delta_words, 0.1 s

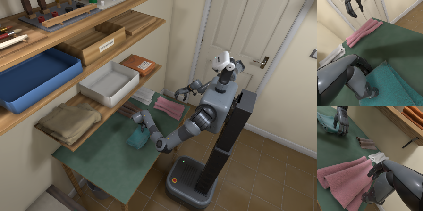R 284 1253 1345, -5 100 2, -99 -6 15, 50, tips 17 13 124, 27 80 125, 6 80 125, -16 80 121. L -31 1340 1049, -6 99 -12, -46 -13 -88, 50, tips 17 -13 124, 27 -80 125, 6 -80 125, -16 -80 121. Base. Camera 1365, 5 71 70, 100 -7 0

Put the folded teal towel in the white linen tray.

R right 0 open 1t500500500i500500500r500500500 L left 1 down 3 near 1t500500500i500500500r500500500 B500500500
